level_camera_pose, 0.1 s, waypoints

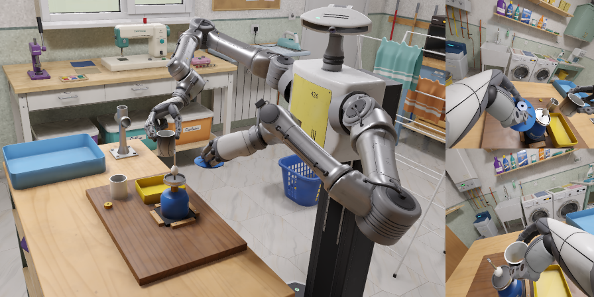R -158 547 1296, 17 66 -74, -98 0 -22, 52, tips 13 16 134, 25 83 135, 7 84 135, -11 47 60. L -13 520 1108, -44 65 62, 82 0 58, 11, tips 15 -30 134, 17 -66 135, 7 -48 69, -11 -46 62. Base. Camera 818, 2 41 91, 100 -4 0
R461637574517566426402500478052t500500500i500500500m500500500r500500500 L497630527456565562582500558011t500500500i500500500m500500500r500500500 B500500500

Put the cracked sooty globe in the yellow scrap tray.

R457655583514566426402500482037t501515498i499492499m500492498 L497630527457565562582500557000t501494499i501505498r501500500 B500501500
